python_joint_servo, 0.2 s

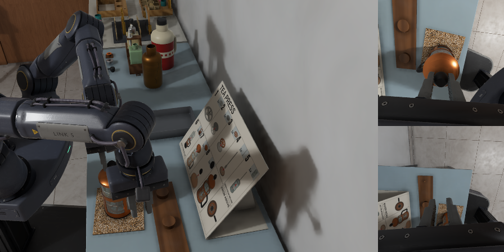R joints 15 32 9 48 -25 97 56, 536 -403 299, 0 0 -100, -92 -39 0, 20. L joints -34 57 32 67 -37 82 -4, 409 -174 190, 0 0 -100, -95 -30 0, 25. Torso joints 457. Base. Camera 657 -877 912, -4 78 -63, 100 6 1
right.servo_j([0.255, 0.550, 0.157, 0.839, -0.435, 1.702, 0.984])
right.gripper.move(0.020)
left.servo_j([-0.593, 0.991, 0.551, 1.170, -0.653, 1.431, -0.067])
left.gripper.move(0.025)
torso.move(0.457)
base.move(0.000, 0.000, 0.000)

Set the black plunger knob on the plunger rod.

right.servo_j([0.255, 0.551, 0.157, 0.836, -0.435, 1.703, 0.983])
left.servo_j([-0.552, 1.017, 0.629, 1.175, -0.717, 1.452, -0.509])
left.gripper.move(0.000)
